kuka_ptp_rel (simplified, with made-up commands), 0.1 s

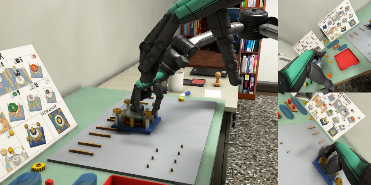R joints 128 58 -114 115 -110 53 -128, 572 -165 80, 0 1 -100, 97 25 0, 19, tips 15 29 124, 24 62 125, 6 63 125, -10 43 56, -22 42 51. L joints 114 82 -50 126 93 -101 43, 423 293 307, 0 0 -100, -100 0 0, 96, tips 15 12 123, 21 -106 124, 4 -106 125, -13 -107 122, -28 -104 102. Torso joints 130. Base. Camera 401 732 408, 21 -94 -28, -98 -22 1

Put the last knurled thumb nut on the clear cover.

R: PTP_REL {A1 0.04, A2 -0.01, A3 0.01, A4 0.20, A5 -0.47, A6 0.43, A7 1.04}
R: GRIP(3.9)
R: SET_thumb({thumb_x 0.7, thumb_y 2.1, thumb_z -0.7})
